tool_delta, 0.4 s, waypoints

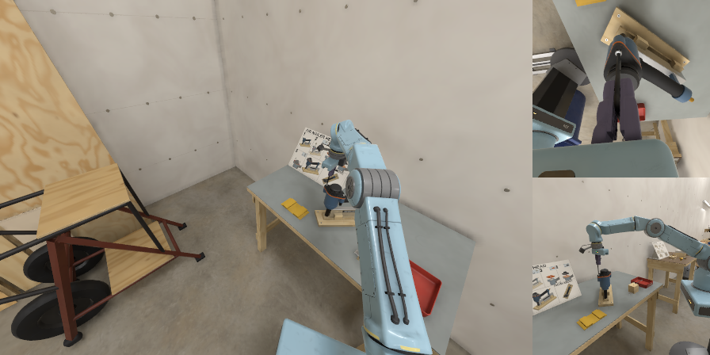R 298 490 642, 0 100 -1, 71 1 70, 4. Camera 1583, 0 63 78, 100 0 0

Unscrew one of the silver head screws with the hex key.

R499497500500501591496
